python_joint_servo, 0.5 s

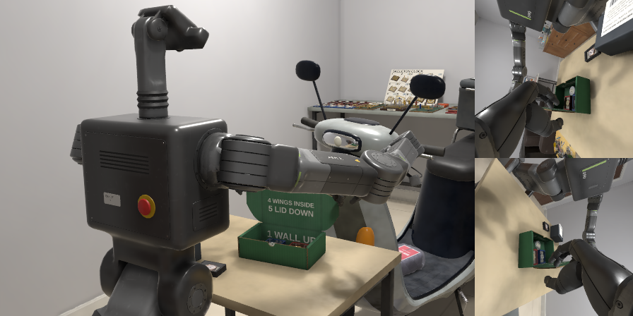R joints 75 30 -60 43 119 -106 -139, 548 -196 949, 18 52 -83, -84 52 15, 27, tips 15 26 125, 23 68 125, 7 68 125, -10 40 66, -22 39 60. L joints 68 38 -59 68 124 -90 -120, 512 148 948, 21 -51 -83, 74 64 -21, 27, tips 15 -26 124, 24 -68 126, 6 -68 126, -10 -41 66, -21 -39 60. Torso joints 294. Base. Camera -787 -795 1407, 79 58 -22, 58 -81 -4
right.servo_j([1.312, 0.521, -1.050, 0.757, 2.072, -1.849, -2.419])
right.gripper.move(0.027)
right.move_thumb(0.015, 0.026, 0.125)
right.move_index(0.023, 0.068, 0.125)
right.move_middle(0.007, 0.068, 0.125)
right.move_ring(-0.010, 0.040, 0.066)
right.move_little(-0.022, 0.039, 0.060)
left.servo_j([1.188, 0.656, -1.034, 1.179, 2.156, -1.568, -2.099])
left.gripper.move(0.027)
left.move_thumb(0.015, -0.026, 0.124)
left.move_index(0.024, -0.068, 0.126)
left.move_middle(0.006, -0.068, 0.126)
left.move_ring(-0.010, -0.041, 0.066)
left.move_little(-0.021, -0.039, 0.060)
torso.move(0.294)
base.move(0.000, 0.000, 0.000)

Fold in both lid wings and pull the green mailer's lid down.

right.servo_j([1.291, 0.458, -1.048, 0.749, 2.066, -1.837, -2.400])
right.move_thumb(0.015, 0.026, 0.124)
right.move_index(0.023, 0.069, 0.125)
right.move_little(-0.021, 0.039, 0.060)
left.servo_j([1.179, 0.596, -1.053, 1.181, 2.130, -1.509, -2.077])
left.gripper.move(0.028)
left.move_index(0.024, -0.067, 0.125)
left.move_middle(0.006, -0.067, 0.125)
left.move_ring(-0.010, -0.040, 0.065)
